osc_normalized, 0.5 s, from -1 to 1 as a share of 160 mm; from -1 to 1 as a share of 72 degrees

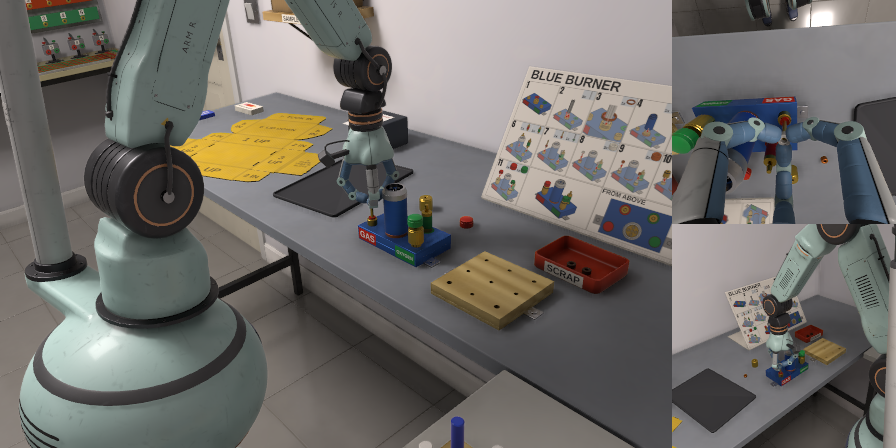R 379 -47 934, -1 0 -100, 69 72 -1, 8, tips 0 -12 131, 10 5 131, -11 6 131. Base. Camera -367 -664 1404, 64 61 -46, 65 -75 -9

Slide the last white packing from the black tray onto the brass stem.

[-0.006, 0.001, -0.165, 0.000, 0.000, 0.000, 0.96, 0.000, 0.057, -0.045, -0.072, -0.037, -0.074, 0.076, -0.044, -0.089, 0.000, 0.000, 0.000]
